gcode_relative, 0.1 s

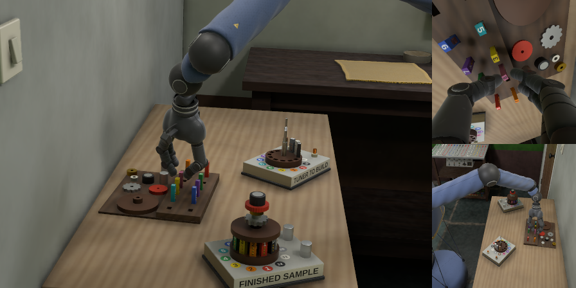R 901 -38 65, 3 -31 -95, 83 -52 20, 22, tips 0 -14 177, 15 21 178, -15 39 178. Base. Camera 789 1602 718, 2 -94 -33, -100 -3 4

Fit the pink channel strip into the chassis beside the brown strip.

G91 G1 X0.1 Y0.2 Z-0.6 A0.0 B0.0 C0.0 S21.2
